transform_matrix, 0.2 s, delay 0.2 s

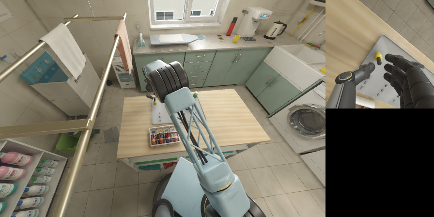R 568 673 122, 9 -4 -100, 93 -36 10, 24, tips 0 -25 176, 30 22 178, 0 23 178, -30 23 178. Base. Head 31 53. Camera 3 242 874, 51 31 -80, 51 -86 0
matrix: 0.359 0.929 0.086 0.568 0.933 -0.357 -0.041 0.673 -0.008 0.095 -0.995 0.122; gripper: 0.024; thumb: 0.000 -0.025 0.176; index: 0.030 0.022 0.178; middle: 0.000 0.023 0.178; ring: -0.030 0.023 0.178
base: 0.000 0.000 0.000
head: 0.539 0.930

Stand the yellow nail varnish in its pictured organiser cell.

matrix: 0.359 0.929 0.088 0.568 0.933 -0.358 -0.034 0.673 0.000 0.095 -0.996 0.120; thumb: 0.000 -0.026 0.176; index: 0.030 0.021 0.178
head: 0.537 0.929
